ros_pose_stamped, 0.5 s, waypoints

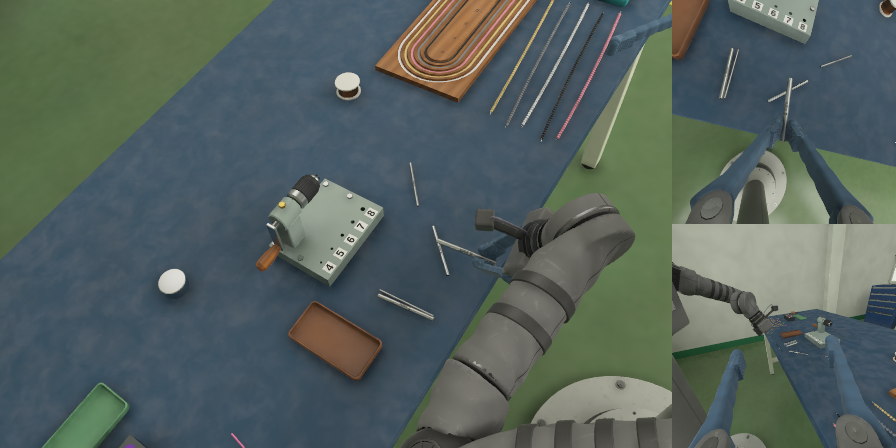R 355 -243 231, 33 94 -7, 94 -32 9, 124. L 443 71 59, 51 -9 -86, 10 -98 16, 6. Camera 280 534 918, 40 -38 -83, -81 -57 -12
right_pose: {position: {x: 0.3548, y: -0.2431, z: 0.2314}, orientation: {x: -0.577, y: -0.450, z: -0.574, w: 0.368}}
right_gripper: {position: 0.1240}
left_pose: {position: {x: 0.4433, y: 0.0708, z: 0.0585}, orientation: {x: 0.961, y: 0.068, z: 0.261, w: 0.066}}
left_gripper: {position: 0.0062}

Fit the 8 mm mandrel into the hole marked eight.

right_pose: {position: {x: 0.3549, y: -0.2431, z: 0.2313}, orientation: {x: -0.577, y: -0.450, z: -0.574, w: 0.368}}
left_pose: {position: {x: 0.5073, y: 0.0671, z: 0.1085}, orientation: {x: 0.745, y: 0.557, z: 0.272, w: 0.246}}
left_gripper: {position: 0.0000}
